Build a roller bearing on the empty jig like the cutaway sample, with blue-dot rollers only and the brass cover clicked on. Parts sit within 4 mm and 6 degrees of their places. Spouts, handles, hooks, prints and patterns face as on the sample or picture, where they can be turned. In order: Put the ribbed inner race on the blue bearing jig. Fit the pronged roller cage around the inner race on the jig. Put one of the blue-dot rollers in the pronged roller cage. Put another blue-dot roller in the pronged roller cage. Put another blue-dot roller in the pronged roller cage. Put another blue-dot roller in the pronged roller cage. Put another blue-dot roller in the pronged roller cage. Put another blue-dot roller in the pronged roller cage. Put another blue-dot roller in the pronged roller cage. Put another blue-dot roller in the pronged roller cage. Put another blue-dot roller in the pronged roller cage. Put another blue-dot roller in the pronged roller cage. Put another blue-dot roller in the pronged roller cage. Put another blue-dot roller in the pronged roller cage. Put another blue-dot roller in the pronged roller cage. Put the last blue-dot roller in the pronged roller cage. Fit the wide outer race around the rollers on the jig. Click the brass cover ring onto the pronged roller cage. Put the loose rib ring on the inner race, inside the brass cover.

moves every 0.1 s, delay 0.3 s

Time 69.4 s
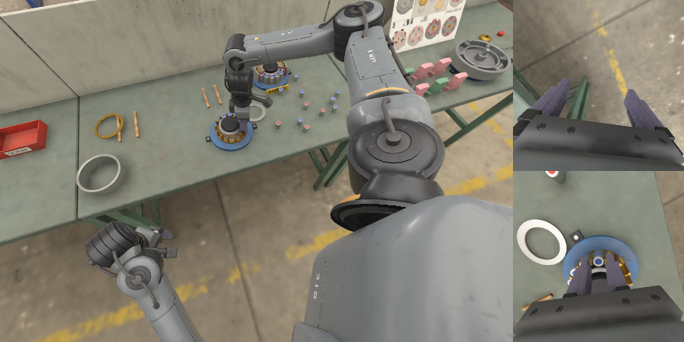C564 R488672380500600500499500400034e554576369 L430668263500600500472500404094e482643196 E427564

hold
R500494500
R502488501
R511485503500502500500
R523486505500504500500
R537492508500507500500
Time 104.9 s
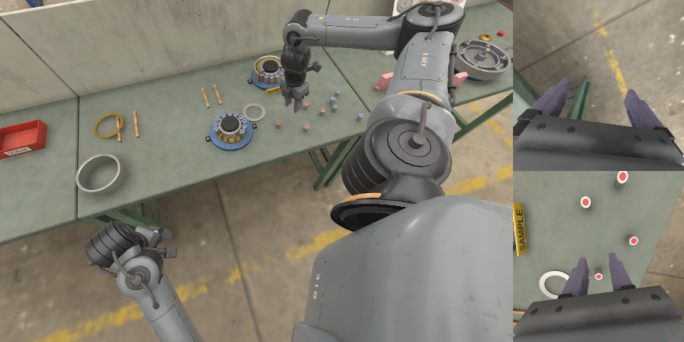C565 R538666398510599503567496426036e587571359 L430668263500600500472500404094e482643196 E427564

R551500513499493503500
R551502513499494502500
R546508512499494502500e508499493
R538514510499494503500e504505497
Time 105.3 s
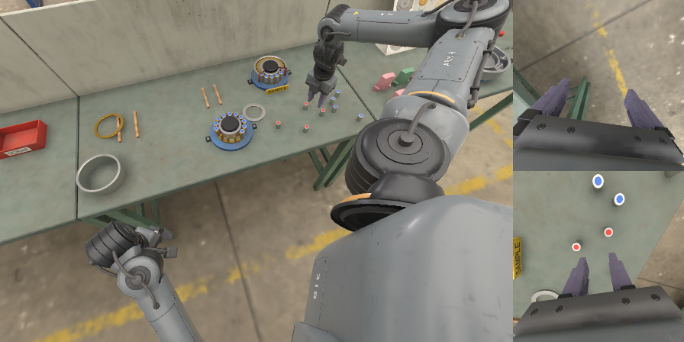C564 R560666405505600501575497434036e598565352 L430668263500600500472500404094e482643196 E427564

R523516506500496502500
R508515502
R500509500500499500500
R499503500
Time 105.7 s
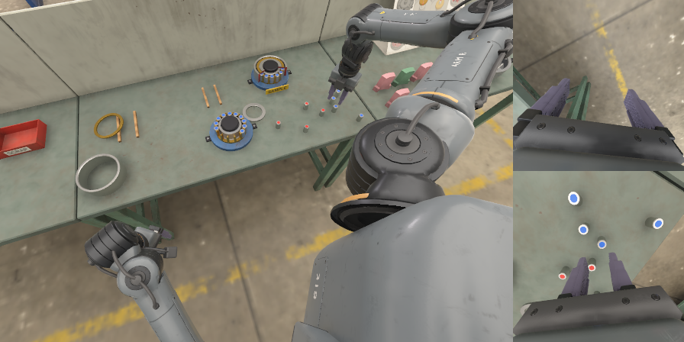C565 R580668410501600500581499441036e602564349 L430668263500600500472500404094e482643196 E427564

hold
hold
R500507501
R501513502
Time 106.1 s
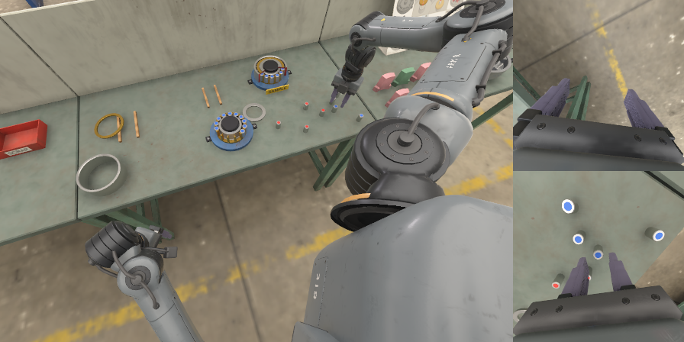C565 R583673411500600500582500443036e601565350 L430668263500600500472500404094e482643196 E427564

R501514502
R501512501
R500508500
hold
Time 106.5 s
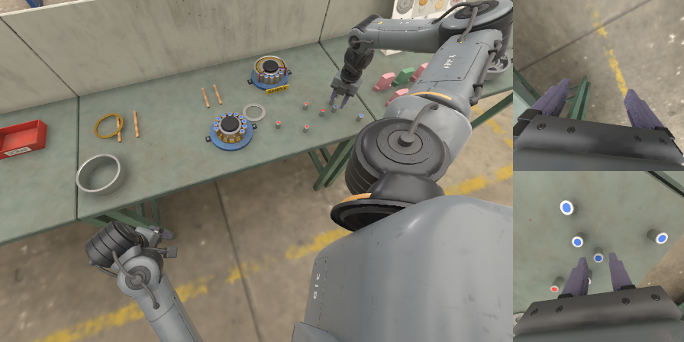C564 R583676411500600500582500443036e600566351 L430668263500600500472500404094e482643196 E427564

hold
R500499500500500500476
hold
hold
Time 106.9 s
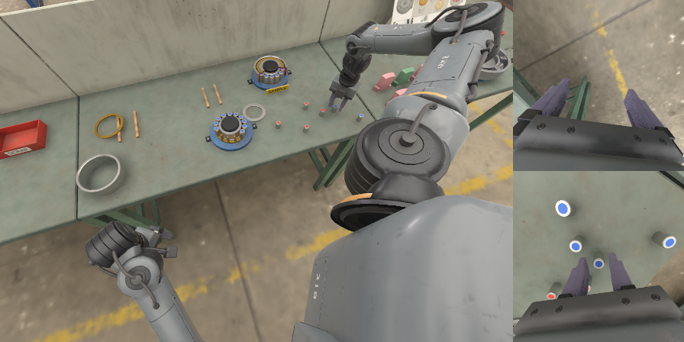C564 R583679411500600500582500443036e599568352 L430668263500600500472500404094e482643196 E427564

hold
hold
hold
hold
hold
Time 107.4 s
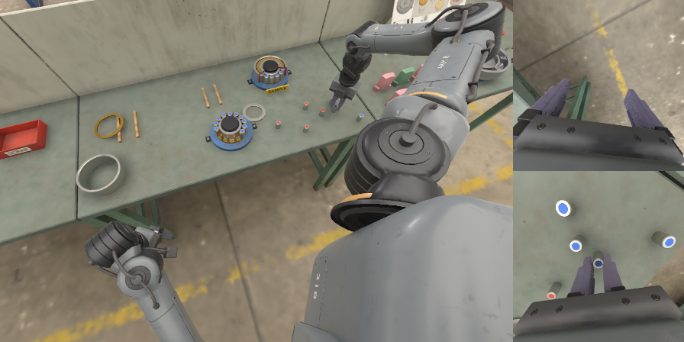C564 R583679411500600500582500443019e599568352 L430668263500600500472500404094e482643196 E427564

R500494500500500500490
R500485500
R501472500500501500500
R498461499e512487489
R488458496500502500500
R474463492500502500500
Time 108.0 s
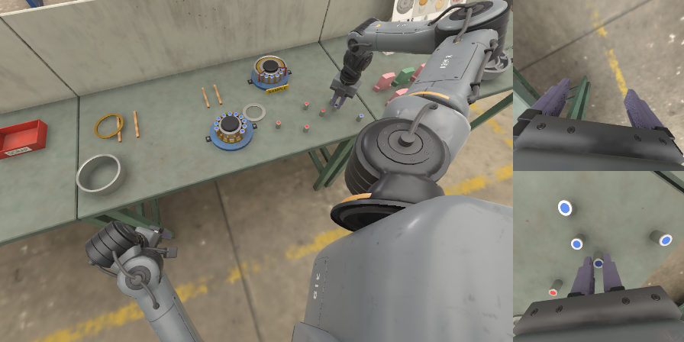C565 R583676411500600500582500443018e600566351 L430668263500600500472500404094e482643196 E427564

R461477488500502500500
R452492485499502500500e491493507
R449499483499502500500
R449500484
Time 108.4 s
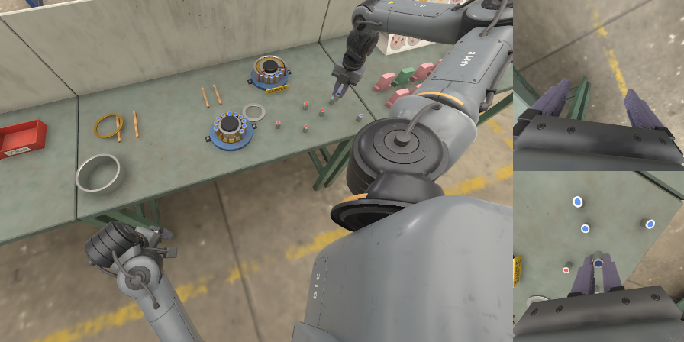C564 R577659409500600501581500441018e604560347 L430668263500600500472500404094e482643196 E427564

R449500484500502501500e483498513
R449501484
R450501484499502500500
R450499484500503500500
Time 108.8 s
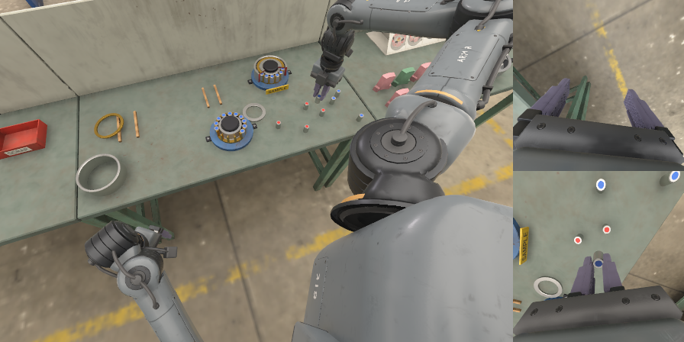C565 R556657402501600500579500439018e599559350 L430668263500600500472500404094e482643196 E427564

R450499484500502500500e475506516
R450500484500502500500e470508517
R450500484
R449500484500502500500
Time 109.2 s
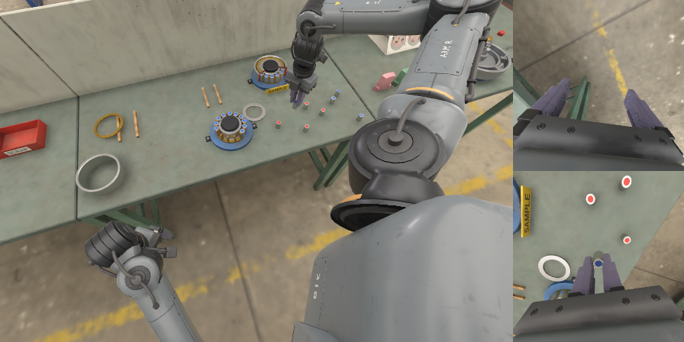C564 R534657395500600500577500436018e590560357 L430667263500600500472500404094e482643196 E427564

R450500484
R449500484500502501500
R450500484500502501500
R450500484500502500500
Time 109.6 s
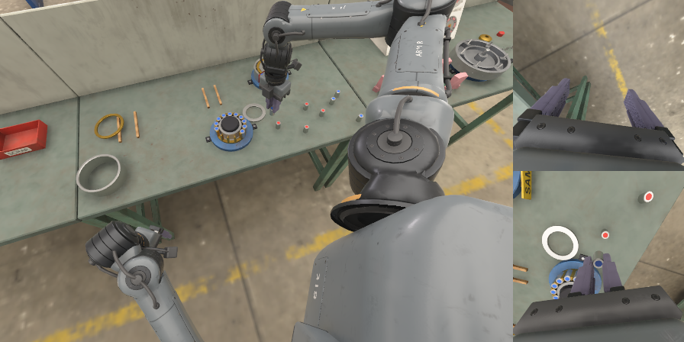C564 R511657388500600500575500434018e576566364 L430668263500600500472500404094e482643196 E427564

R450499484500502500500
R450500484e454510504
R453502485500501500500e456504501
R458503487500501500500e458502499
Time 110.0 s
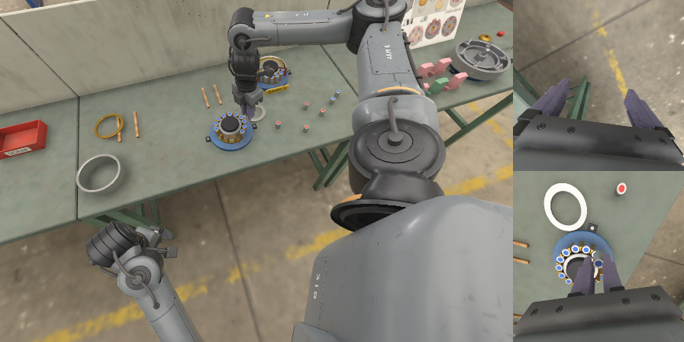C565 R489657380500600500573500431018e558572369 L430668263500600500472500404094e482643196 E427564

R471506491500501500500e471501498
R484507495e485500498
R494505498e495499499
hold
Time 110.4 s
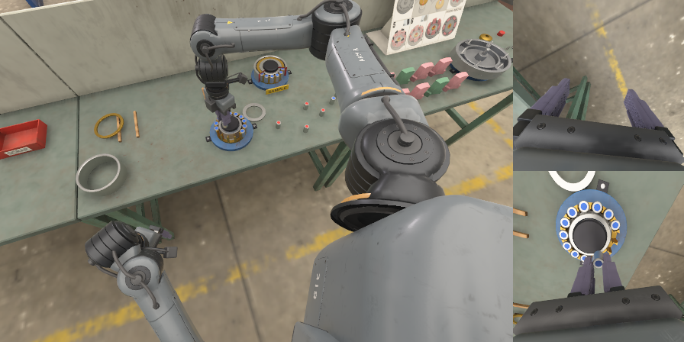C565 R469658374500600500571500430018e539575369 L430668263500600500472500404094e482643196 E427564

hold
hold
R500505500
R500510500
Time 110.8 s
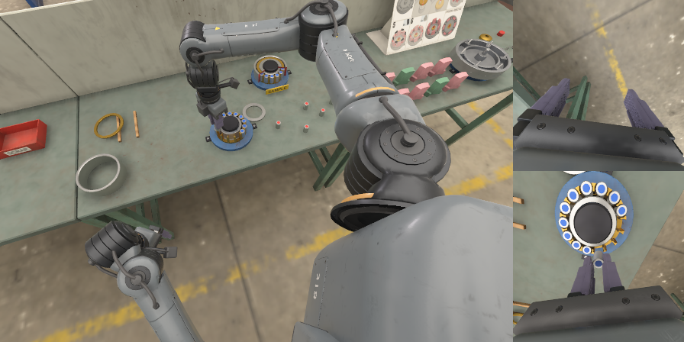C565 R464660372500600500571500430018e534575369 L430668263500600500472500404094e482643196 E427564

R500514500
R500515500
R500515500
R500515500
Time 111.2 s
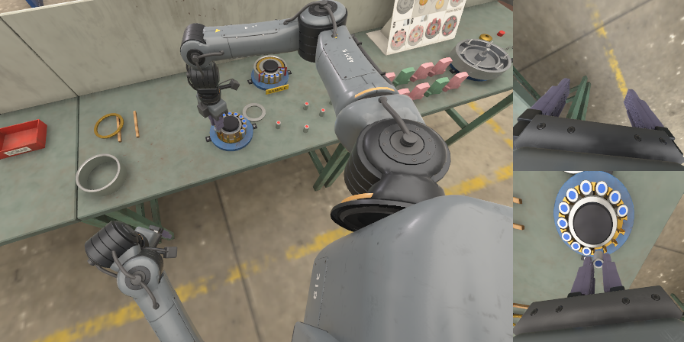C564 R464662372500600500571500430018e534575368 L430668263500600500472500404094e482643196 E427564

R500513500
R500510500500500500518
R500505500
hold
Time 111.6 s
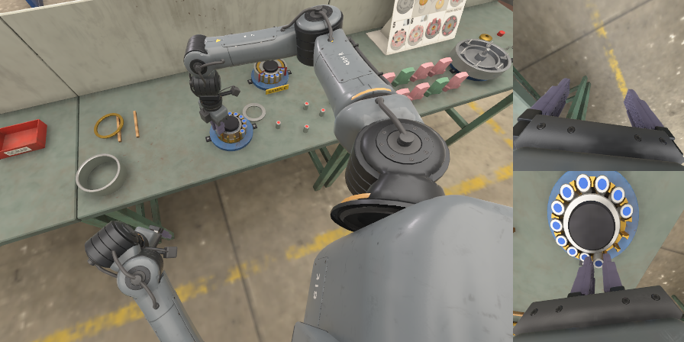C565 R464669372500600500571500430018e533578368 L430668263500600500472500404094e482643196 E427564

R500500501
hold
hold
hold
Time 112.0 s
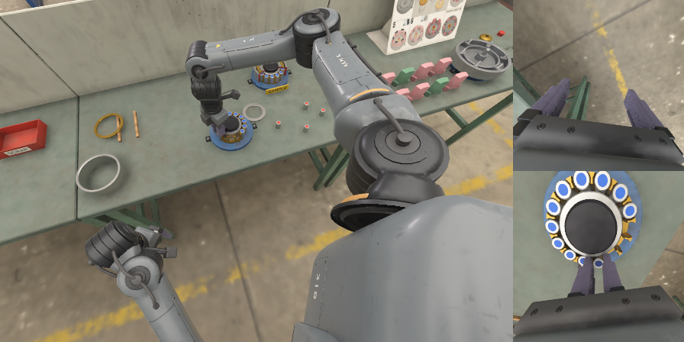C565 R464672372500600500571500430021e533579368 L430668263500600500472500404094e482643196 E427564

hold
R500493500
R503486501
R515484506500499500500
R530488512500498500500
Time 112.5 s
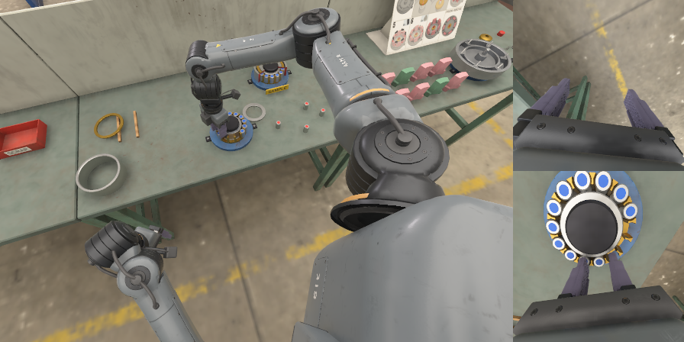C564 R464672372500600500571500430036e533579368 L430668263500600500472500404094e482643196 E427564

R542494517500497500500
R549498520500496500500
R551500521500495500500
R551500521500495500500
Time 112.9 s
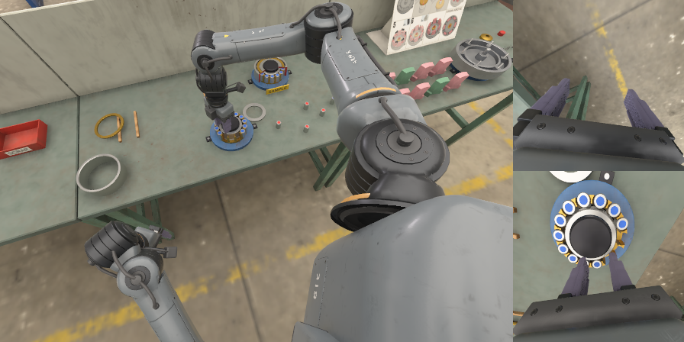C564 R471666375500600500572500431036e540576369 L430667263500600500472500404094e482643196 E427564

R550500521500495500500
R550500521500495500500
R551500521500495500500
R551500521500495500500e533492489
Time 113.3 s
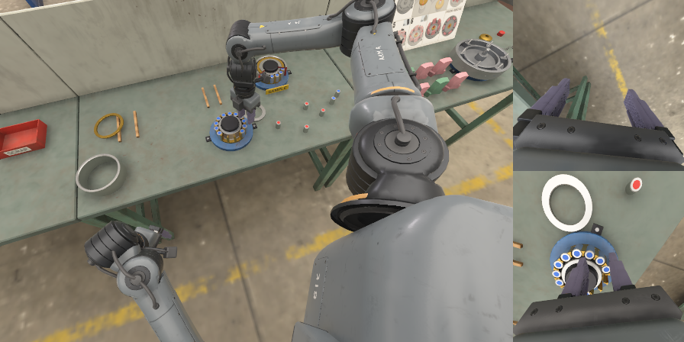C564 R493665384500600500577500436036e560572368 L430668263500600500472500404094e482643196 E427564

R551500521500495500500e531494488
R550500521500495500500e528494488
R550500521500495500500
R551500521500495500500
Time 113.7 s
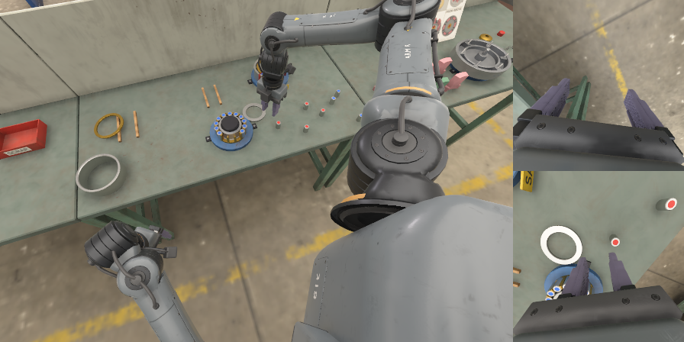C564 R515665394500600500582500442036e576568364 L430668263500600500472500404094e482643196 E427564

R551500521500495499500
R551500521501495499500
R550500521501496500500
R550500521500496500500e510496493
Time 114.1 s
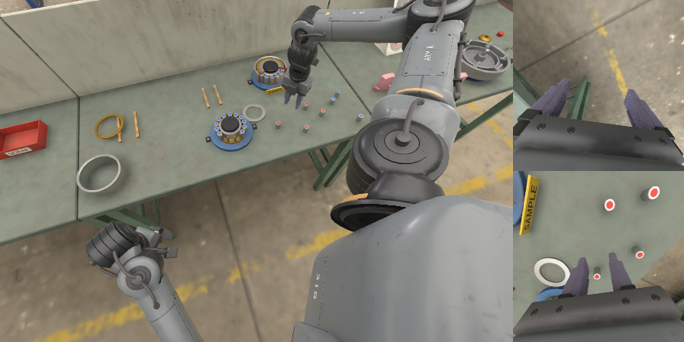C564 R538666403500600499586500449036e587565359 L430668263500600500472500404094e482643196 E427564

R550500521500495500500e507499495
R550501520500495500500
R546507519500496500500
R538513516500497500500
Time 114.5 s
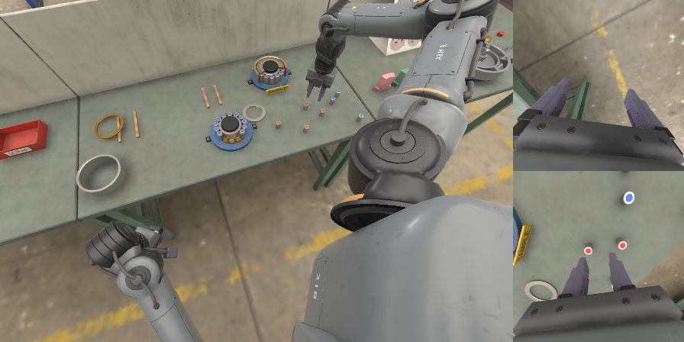C564 R560666413500600500589500455036e592562356 L430668263500600500472500404094e482643196 E427564

R522516509501497500500
R508515503
R501510501
hold
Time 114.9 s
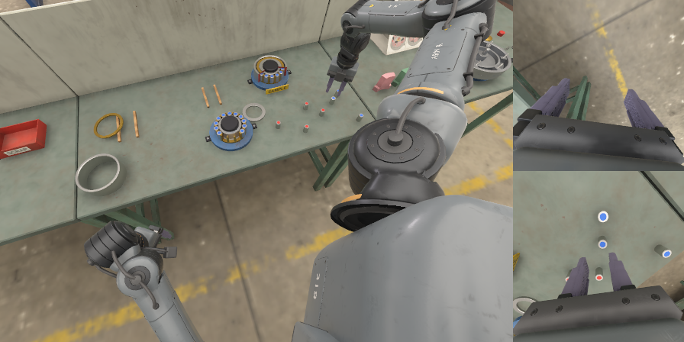C564 R580668421500600499592500461036e591562356 L430667263500600500472500404094e482643196 E427564

hold
hold
R500507501
R500513502
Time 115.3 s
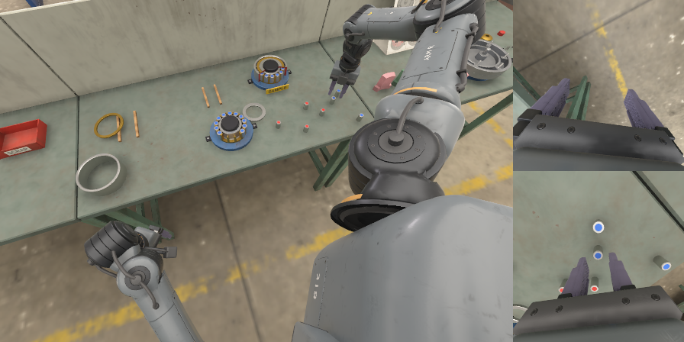C565 R582672422500600500593500462036e590564357 L430667263500600500472500404094e482643196 E427564

R500515501
R501513500500500499500
R500507500
R500502500
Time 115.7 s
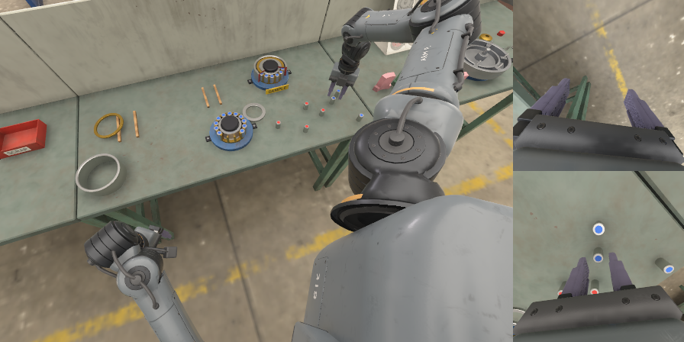C564 R582675422500600500593500462036e589565358 L430667263500600500472500404094e482643196 E427564

hold
R500500500500500500476
hold
hold
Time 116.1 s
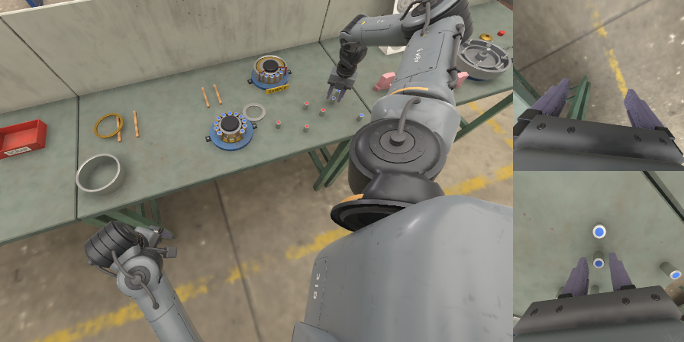C564 R582679423500600500593500462036e587567359 L430667263500600500472500404094e482643196 E427564

hold
hold
hold
hold
hold
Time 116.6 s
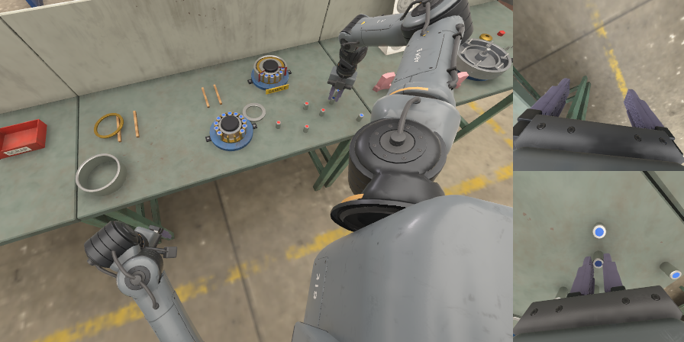C564 R582679423500600500593500462019e587567359 L430667263500600500472500404094e482643196 E427564

R500493500500500500490
R500485500
R501472500
R498461499
R488458494e515485489
R475463489
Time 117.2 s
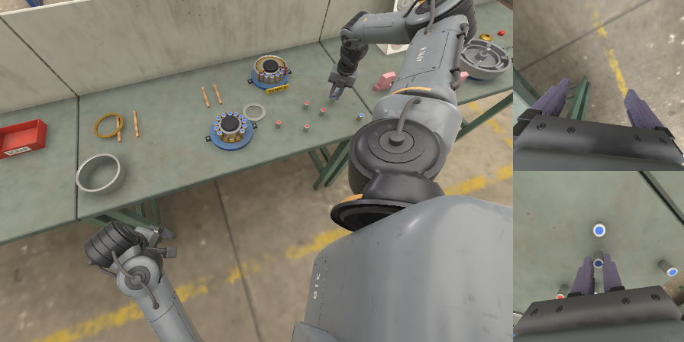C565 R582676422501600500593500462019e588565358 L430667263500600500472500404094e482643196 E427564

R463478483
R456493479
R451500477
R451500477
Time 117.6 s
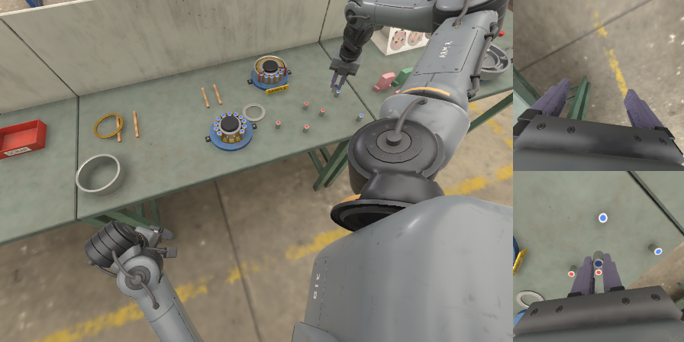C564 R577659420500600501593500462018e594559354 L430668263500600500472500404094e482643196 E427564

R452500478
R452500478e492510507
R452500478e487505509
R452500478e482500511
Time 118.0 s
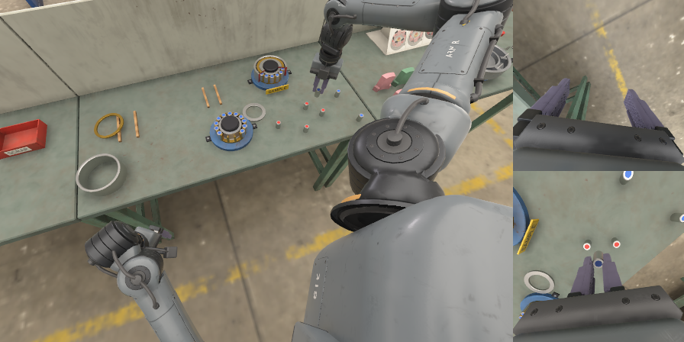C565 R557657410501600500593499462018e594559354 L430668263500600500472500404094e482643196 E427564

R453500477
R452500477
R452500478
R452500478
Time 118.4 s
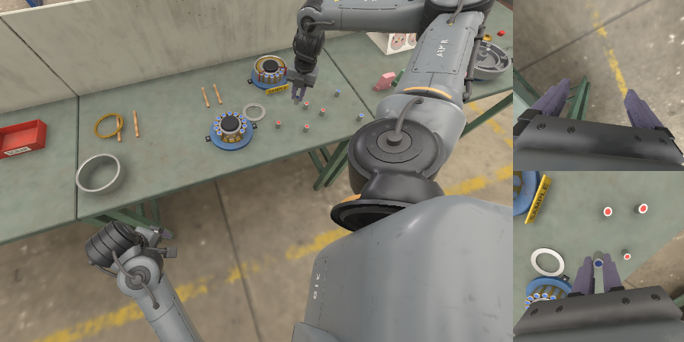C565 R535657400501600500593500462018e588560358 L430668263500600500472500404094e482643196 E427564

R452500478
R452500478
R452500478
R452500478
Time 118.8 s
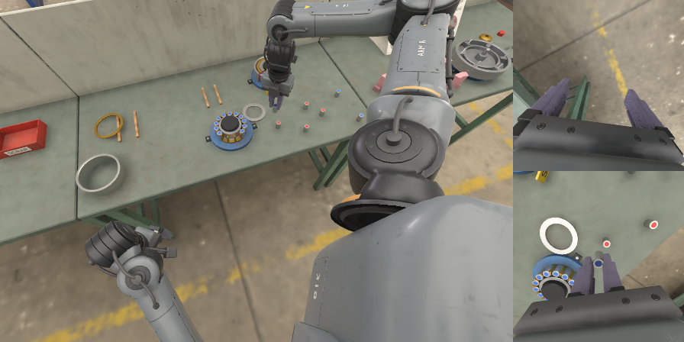C565 R514657390501600500593500462018e578565364 L430668263500600500472500404094e482643196 E427564

R452500478
R453500478
R456501479e460507503
R461503481e462502501
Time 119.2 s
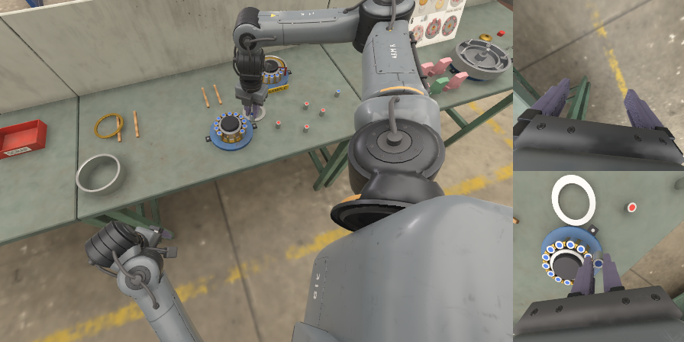C565 R493657380501600500593499462018e562571368 L430668263500600500472500404094e482643196 E427564

R472506488e471500500
R485508493
R494505497
hold
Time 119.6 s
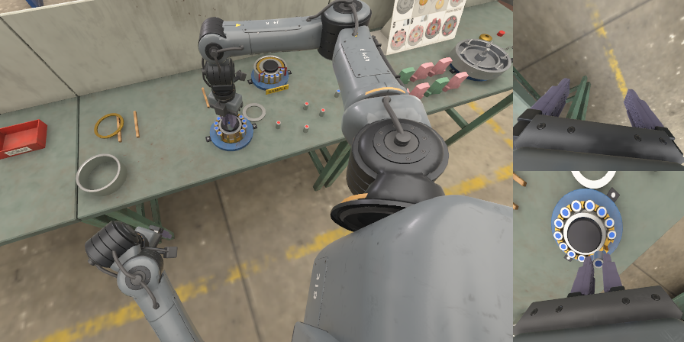C565 R474658371501600500593500462018e544575369 L430668263500600500472500404094e482643196 E427564

hold
hold
R500504500
R500510500
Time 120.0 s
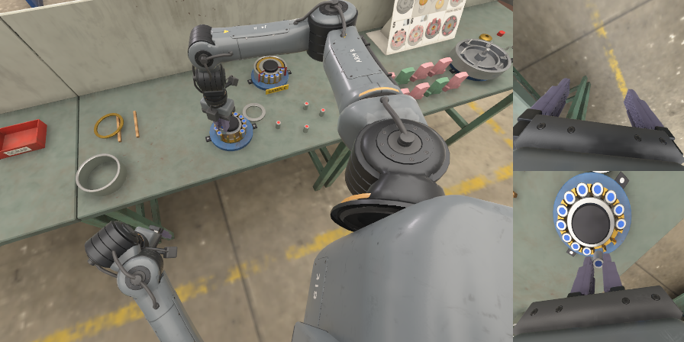C565 R470660369501600500593500462018e539575369 L430668263500600500472500404094e482643196 E427564

R500514500
R500515500
R500515500
R500514500
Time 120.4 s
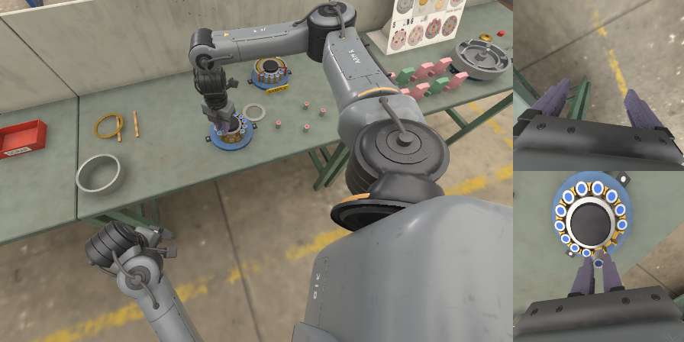C564 R470663369501600500593499462018e539576369 L430668263500600500472500404094e482643196 E427564

R500512500
R500510500500500500517
R500506500
hold
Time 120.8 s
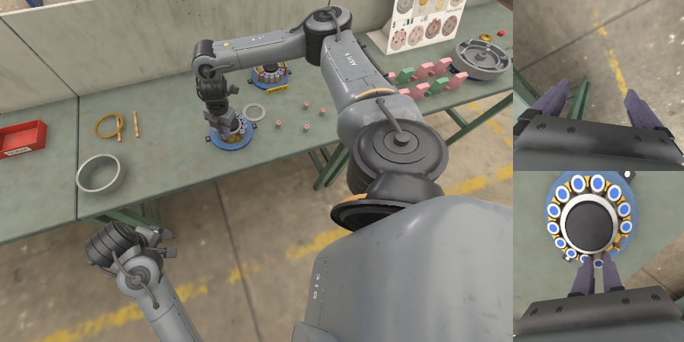C565 R470670369501600500593500462018e538578369 L430668263500600500472500404094e482643196 E427564

hold
hold
hold
hold
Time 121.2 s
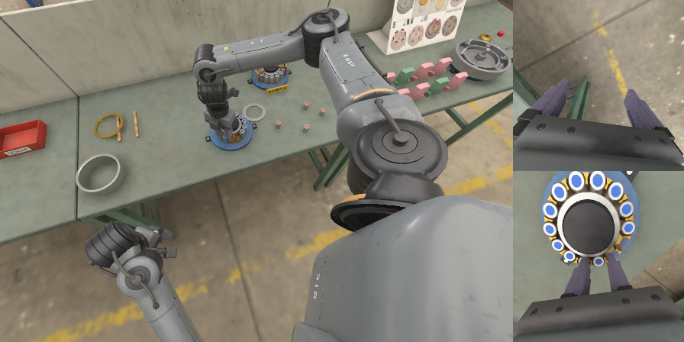C564 R470672369501600500593499462035e538579369 L430668263500600500472500404094e482643196 E427564

hold
R500493500
R502487501
R514485508500499500500
R527488514500498500500
R539493520500497500500
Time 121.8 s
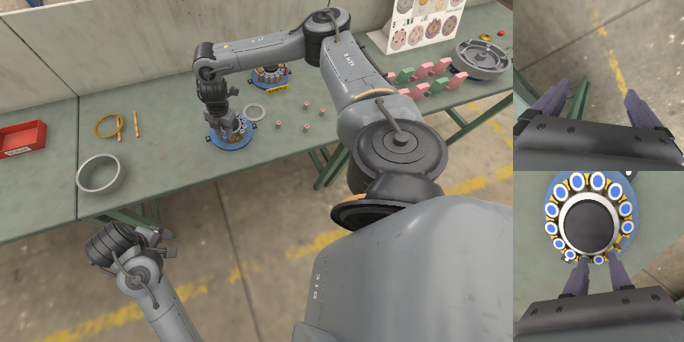C565 R469670369500600500593500462035e538578369 L430668263500600500472500404094e482643196 E427564

R545498523500496500500
R547500525500496500500
R547500525500496500500
R548500525500496500500
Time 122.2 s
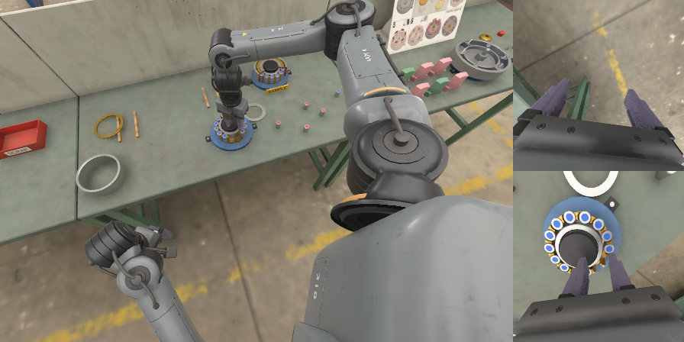C564 R483665376500600500594500466035e549575369 L430668263500600500472500404094e482643196 E427564

R548500524500496500500
R547500524500496500500
R547500525500495500500
R547500525500495500500e526494490
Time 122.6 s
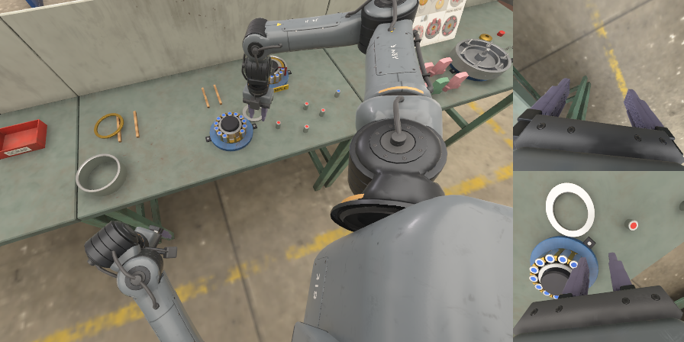C564 R504665387500600500596500472035e566570367 L430668263500600500472500404094e482643196 E427564

R547500525500495500500
R547500525500495500500
R548500525500495499500
R547500525500496500500
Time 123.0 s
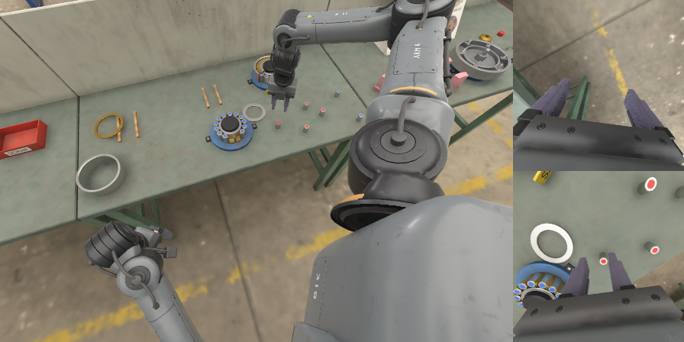C564 R524666398500600500598500479035e579566363 L430668263500600500472500404094e482643196 E427564

R547500524500496500500
R548500524500495500500
R547500525500495500500e505499497
R547500525501496500500
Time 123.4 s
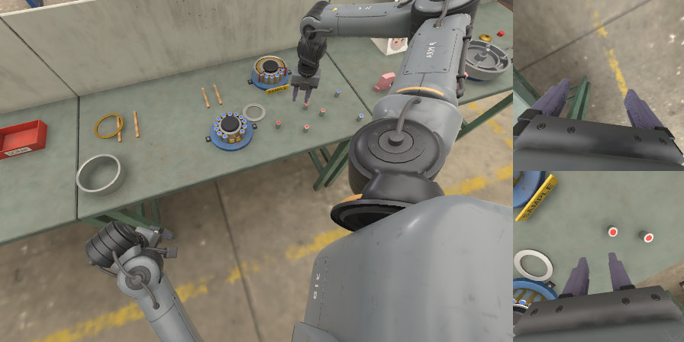C564 R545666409500600500599500486035e587563359 L430668263500600500472500404094e482643196 E427564

R547500525501496500500
R548500525500496500500
R545501525500496500500
R541507522500496500500
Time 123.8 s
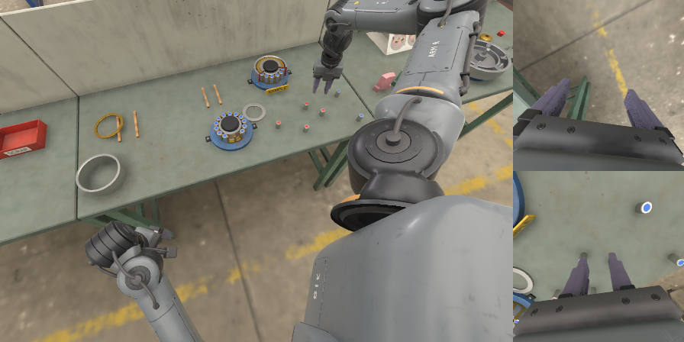C565 R566665420500600500600500493035e589562358 L430668263500600500472500404094e482643196 E427564

R534514517500497500500
R521516510501498499500
R508515504501498499500
R501509501
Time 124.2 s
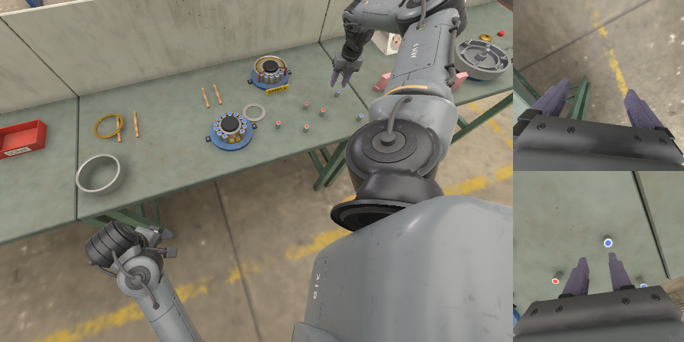C564 R585668430499600499600501499035e583564361 L430668263500600500472500404094e482643196 E427564

R500503501
hold
hold
R500507501
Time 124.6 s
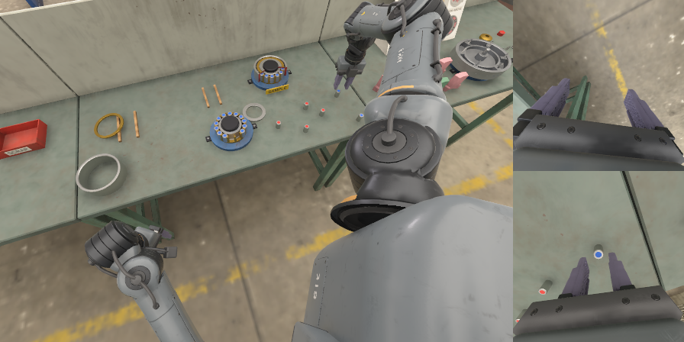C565 R589672432500600500600500501035e579568363 L430668263500600500472500404094e482643196 E427564

R500514502
R499516502
R500513501
R501507500
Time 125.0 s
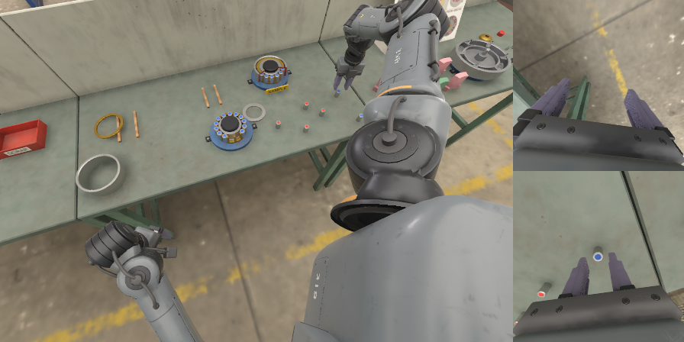C564 R589675433500600500600500501035e578569363 L430668263500600500472500404094e482643196 E427564

hold
hold
R500500500500500500476
hold
